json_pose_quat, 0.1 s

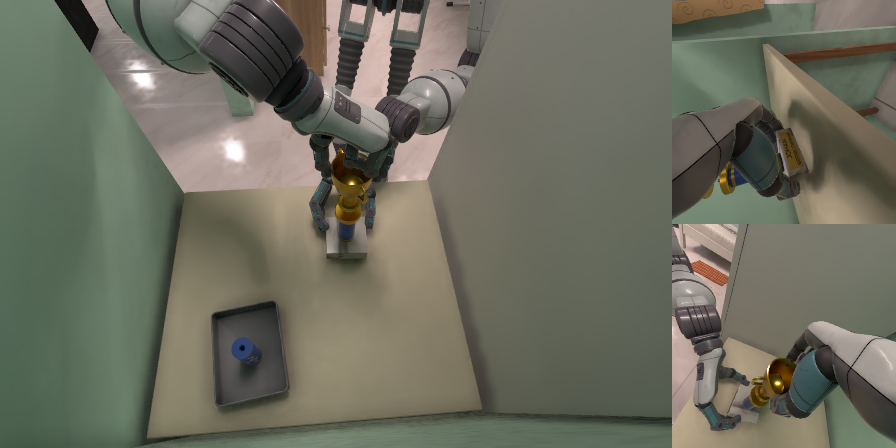R 725 63 263, 1 0 -100, -13 99 0, 39, tips 21 18 153, 22 98 155, 9 56 78. L 694 56 30, 84 25 -48, -28 96 1, 81, tips 21 -8 153, 29 -111 155, 5 -106 154. Base. Camera 1065 111 723, -46 -10 -88, -24 97 2
{"right": {"position": [0.725, 0.063, 0.263], "rotation": [0.003, -0.065, 0.998, 0.000], "gripper": 0.039, "thumb": [0.021, 0.018, 0.153], "index": [0.022, 0.098, 0.155], "middle": [0.009, 0.056, 0.078]}, "left": {"position": [0.694, 0.056, 0.030], "rotation": [0.505, -0.120, 0.852, 0.075], "gripper": 0.081, "thumb": [0.021, -0.008, 0.153], "index": [0.029, -0.111, 0.155], "middle": [0.005, -0.106, 0.154]}, "base": [0.000, 0.000, 0.000]}

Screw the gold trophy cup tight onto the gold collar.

{"right": {"position": [0.729, 0.064, 0.251], "rotation": [-0.001, -0.065, 0.998, -0.003], "gripper": 0.024, "thumb": [0.023, 0.045, 0.148], "index": [0.025, 0.071, 0.150]}, "left": {"position": [0.694, 0.056, 0.026], "rotation": [0.503, -0.121, 0.853, 0.075], "gripper": 0.066, "thumb": [0.028, -0.039, 0.150], "index": [0.029, -0.089, 0.154], "middle": [0.005, -0.096, 0.152]}}
